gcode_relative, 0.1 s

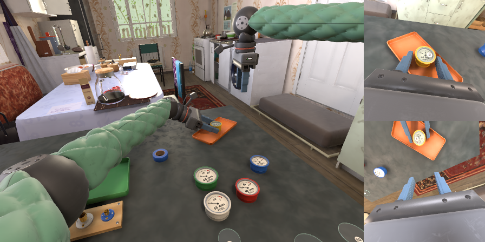R 978 -95 897, 0 0 -100, 99 -17 0, 50. L 996 3 732, -15 -87 -47, -99 17 0, 57. Camera 368 215 1112, 88 -11 -47, -16 -98 -8

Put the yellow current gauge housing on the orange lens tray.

T2 G91 G1 X0.5 Y5.1 Z3.0
